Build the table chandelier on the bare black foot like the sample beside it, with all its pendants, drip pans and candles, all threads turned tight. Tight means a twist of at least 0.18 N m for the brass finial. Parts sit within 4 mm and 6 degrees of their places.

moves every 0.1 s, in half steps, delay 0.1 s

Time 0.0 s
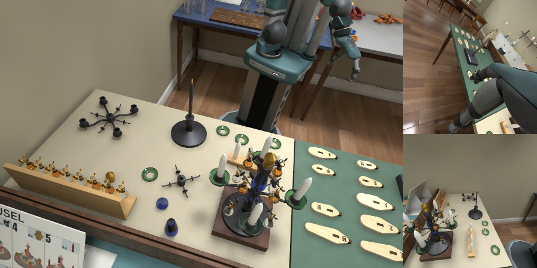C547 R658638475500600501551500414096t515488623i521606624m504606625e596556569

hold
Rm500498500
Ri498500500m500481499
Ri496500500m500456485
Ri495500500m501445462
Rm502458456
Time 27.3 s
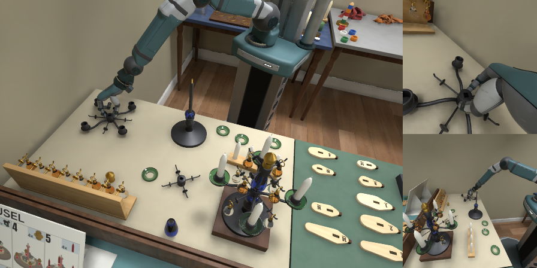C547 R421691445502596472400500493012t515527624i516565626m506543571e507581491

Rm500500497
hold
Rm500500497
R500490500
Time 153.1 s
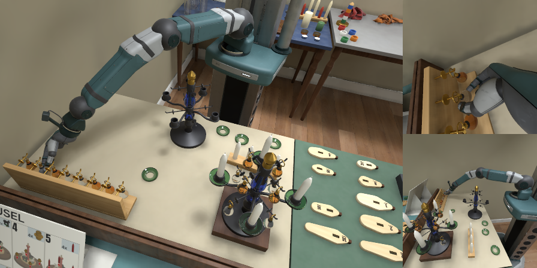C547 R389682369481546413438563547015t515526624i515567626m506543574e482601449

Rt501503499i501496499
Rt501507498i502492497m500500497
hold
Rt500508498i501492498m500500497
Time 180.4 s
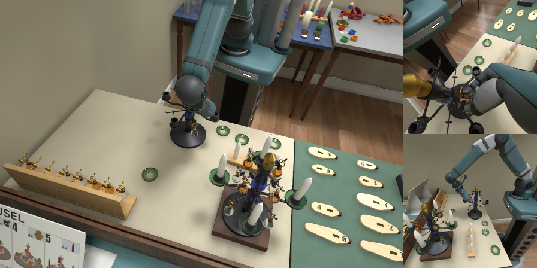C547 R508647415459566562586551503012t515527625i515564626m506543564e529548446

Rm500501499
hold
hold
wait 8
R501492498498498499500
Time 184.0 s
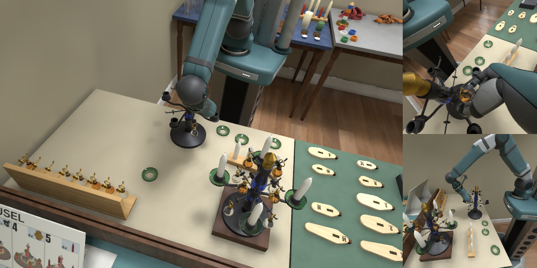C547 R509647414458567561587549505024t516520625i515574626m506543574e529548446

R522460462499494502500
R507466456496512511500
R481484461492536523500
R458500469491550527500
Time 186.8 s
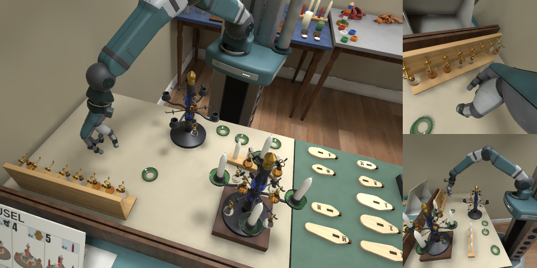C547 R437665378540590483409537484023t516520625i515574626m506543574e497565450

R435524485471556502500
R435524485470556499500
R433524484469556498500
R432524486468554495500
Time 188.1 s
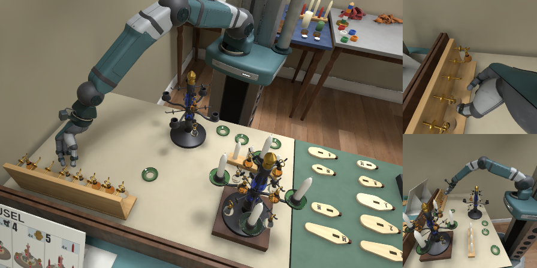C547 R410674370510570430417545534023t516520625i515574626m506543574e488580449

R500500500
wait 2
R502510489
R505522480500498500500
R505534471500496500500
R505532468500496500500
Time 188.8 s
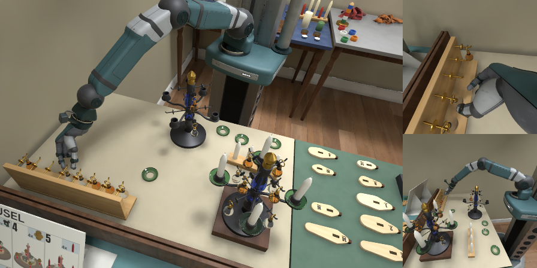C547 R410677367511570430417545533023t516520625i515574626m506543574e488585447

R505526475
R505516484500498500500
R502508492
hold
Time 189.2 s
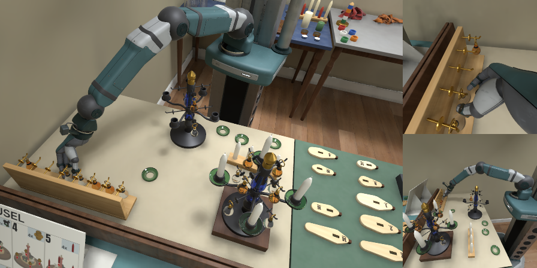C547 R411682363512570430416545531023t516520625i515574626m506543574e488590445

hold
hold
Rt499506500i500493500
hold
Rt500506500i500492500
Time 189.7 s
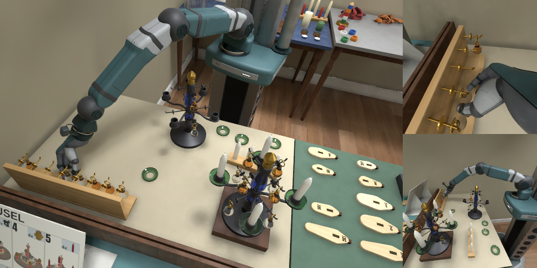C547 R411682362512570430416545531017t515524625i515569626m506543574e488590445

Rt500505500i500492500
Rt500505500i500492500
Rt500504499i500495498
Rt501508498i501492497m500500497
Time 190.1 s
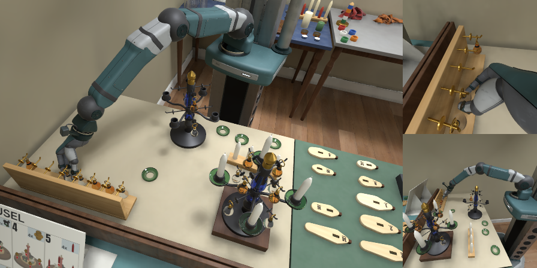C547 R411682362512570430416545531013t515526625i515564627m506543574e488590445

Rt501510497i502492497
Rt501511497i502490497m500500497
Rm500500497
Rt500509498m500500497
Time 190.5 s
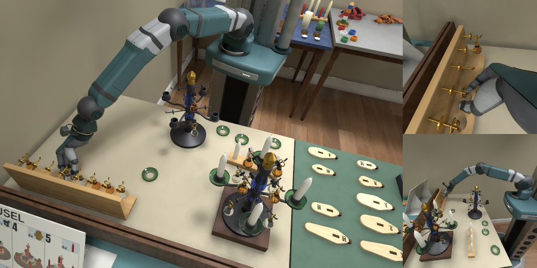C547 R411682362512570430416545531012t515527624i516564626m506544571e488590445

hold
Rt501509498m500500497
R502494504
R503486511m500500497
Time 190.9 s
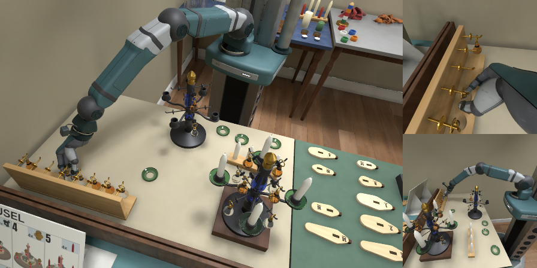C547 R412681363512570430416545531012t515527624i516564626m506544567e488590445

R504482521500502500500
R508488530m500500497
R511492534500504500500
R510492536
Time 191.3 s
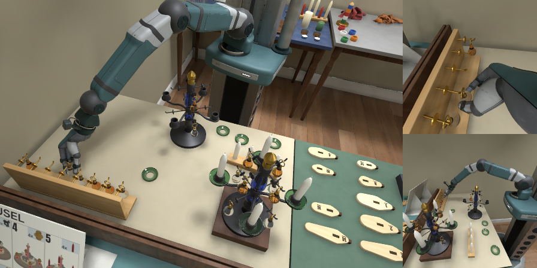C547 R413679368511570430417545532012t515527624i516564626m506544564e489582447

R510482547500504500500m500501499
R510470563502504501500
R513458581502506501500
R516452592502508501500
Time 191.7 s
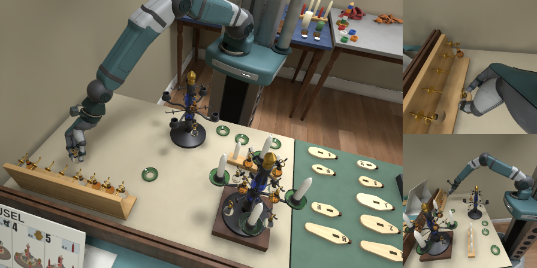C547 R416672383507570429418545536013t515527624i516564626m506545563e490570454

R517448600502510501500
R518448601502510501500
R518448601502510501500
R517448602502510501500
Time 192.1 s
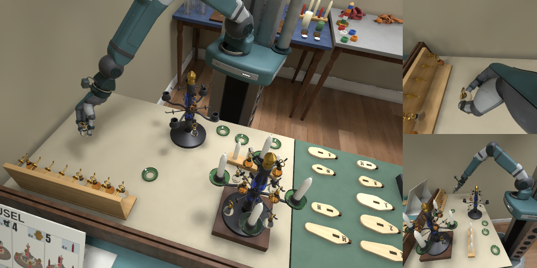C547 R419662402502571429420544541013t515527624i516564626m506545563e496553465

R517448602502510501500
R517450602503512499500
R517452595503512499500
R514456584502510501500
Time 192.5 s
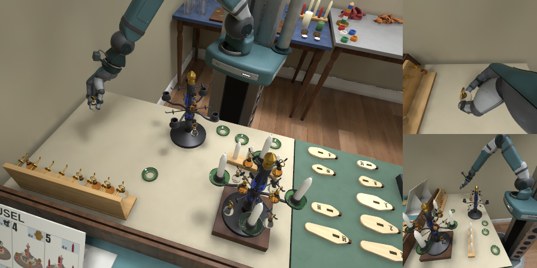C547 R423652422496571430424543548013t515527624i516564626m506545563e504541477

R509470561502508501500
R504486530
hold
hold
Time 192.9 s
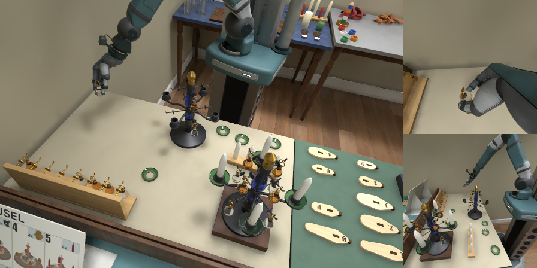C547 R424648430493572431425542551013t515527624i516564626m506545563e508537481

hold
B500500503
B500500511
B500500524
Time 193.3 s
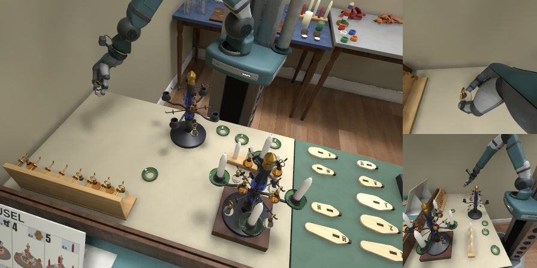C547 R425648429494572431425542550013t515527624i516564626m506545563e508537481

R501498498 B500500538
B500500549
R501500498 B500500559
B500500567
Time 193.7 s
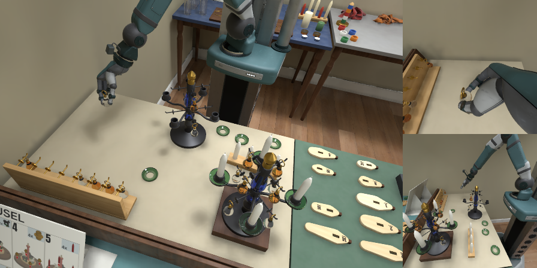C547 R438648412503572430419542540013t515527624i516564626m506545563e513537475

B500500573
B500500577
R503498499500500500500 B500500580
B501500580
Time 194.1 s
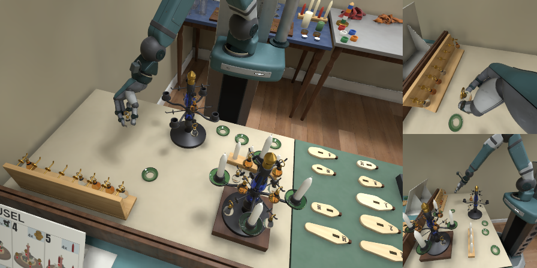C547 R463648388519572433412542521013t515527624i516564626m506545563e523537466

B501500578
B500500572
B500500566
R499500502 B500500557
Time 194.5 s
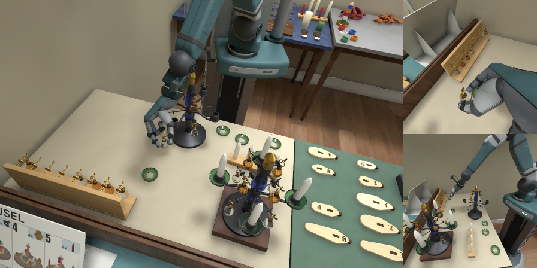C547 R492648371533572438409542501013t515527624i516564626m506545563e534537460

B500500547
R498500499 B500500535
Rt503509498i501490498 B501500523
R497500501 B500500511
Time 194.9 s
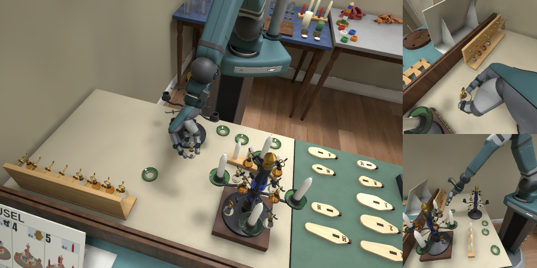C547 R508648365539572442410542491013t515527624i516564626m506545563e540537458

B495500508
B484500515
Rt500509498i501490497 B472499528
R502496504 B460499539
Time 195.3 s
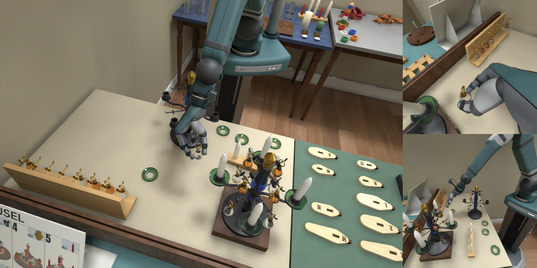C547 R515648368542572445410542487013t517527624i515564626m506545563e542538463

B450498548
B442497557
R501498503 B436496564
B433496566
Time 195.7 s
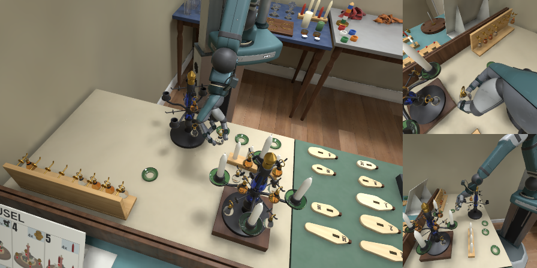C547 R533648386550572452414542472013t517527624i515564626m507545563e544537484

B432496567
B435496566
Rt499509498 B439496562
B445497555
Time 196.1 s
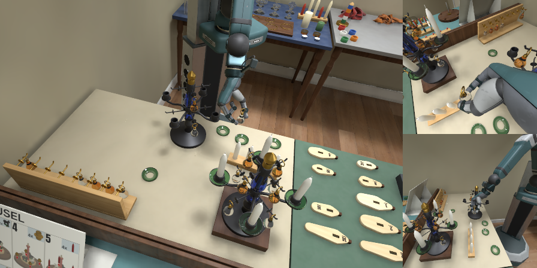C547 R552648414560572464422542455013t516527624i515564626m507545563e543537509

B454498545
B465498535
R502502497 B477499524
R502502497 B489499511
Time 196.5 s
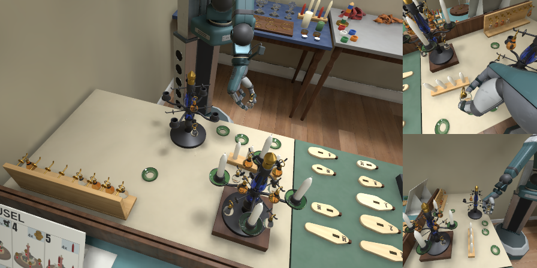C547 R558648427563572469426542448013t515527624i515564626m507545563e540537522

R498502496
hold
hold
hold
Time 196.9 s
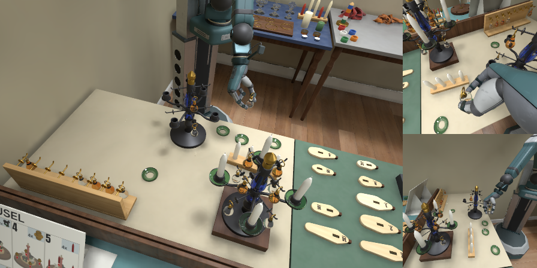C547 R558648426562572469426542448013t515527624i515564626m507545563e540537523

hold
hold
hold
hold
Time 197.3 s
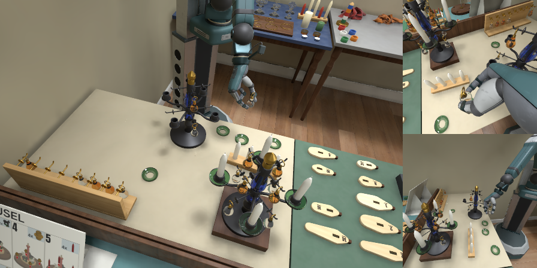C547 R558648427563572469426542448013t515527624i515564626m507545563e540537523

R485494519504502500500
R466490538508504502500
R446484559512506503500
R433480572514510504500
